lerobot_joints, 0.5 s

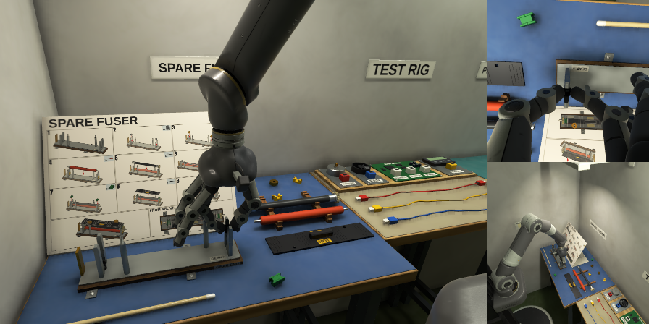R joints -20 38 10 106 -22 42 -66, 526 252 84, 0 0 -100, -3 100 0, 8, tips 0 -18 176, 30 101 173, 0 14 178, -30 100 173. Torso joints 791. Camera 30 351 440, 89 -23 -39, -24 -97 3
{"j1.pos": -20.1, "j2.pos": 38.2, "j3.pos": 10.3, "j4.pos": 106.4, "j5.pos": -21.6, "j6.pos": 42.4, "j7.pos": -66.0, "grip.pos": 6, "thumb_x.pos": 0.0, "thumb_y.pos": -17.5, "thumb_z.pos": 175.8, "index_x.pos": 30.3, "index_y.pos": 101.3, "index_z.pos": 173.2, "middle_x.pos": 0.0, "middle_y.pos": 14.1, "middle_z.pos": 177.9, "ring_x.pos": -30.3, "ring_y.pos": 100.1, "ring_z.pos": 173.2, "t1.pos": 791.1}

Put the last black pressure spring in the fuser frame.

{"j1.pos": -20.8, "j2.pos": 43.3, "j3.pos": 9.3, "j4.pos": 106.0, "j5.pos": -21.6, "j6.pos": 36.8, "j7.pos": -63.4, "grip.pos": 0, "thumb_x.pos": 0.0, "thumb_y.pos": -12.6, "thumb_z.pos": 174.0, "index_x.pos": 30.3, "index_y.pos": 100.9, "index_z.pos": 173.4, "middle_x.pos": 0.0, "middle_y.pos": 6.5, "middle_z.pos": 175.2, "ring_x.pos": -30.3, "ring_y.pos": 100.1, "ring_z.pos": 173.2, "t1.pos": 791.2}
